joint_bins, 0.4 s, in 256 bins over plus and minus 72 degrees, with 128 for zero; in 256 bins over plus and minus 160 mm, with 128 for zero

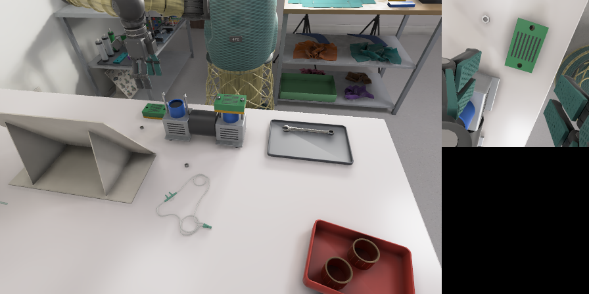R joints 119 56 74 112 107 91 -30, 664 -257 170, 1 1 -100, -100 9 -1, 80. Torso joints 434. Base. Camera 1403 110 603, -69 -13 -71, -13 99 -5

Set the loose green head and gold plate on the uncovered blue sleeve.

121 134 122 135 118 119 130 183 128 128 128 128
